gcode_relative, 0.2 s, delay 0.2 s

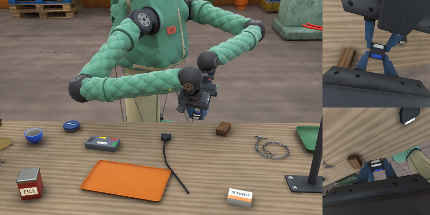R 665 -568 849, -11 39 -91, -96 -27 0, 39. L 655 -535 845, 15 -50 -85, -96 -27 -1, 39. Camera 1306 -1579 1506, -56 69 -46, 79 62 -3

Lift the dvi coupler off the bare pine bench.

T1 G91 G1 X0.0 Y0.0 Z0.0 A0.0 B0.0 C0.0 S66.2
T2 G91 G1 X0.0 Y0.0 Z0.0 A0.0 B0.0 C0.0 S27.3
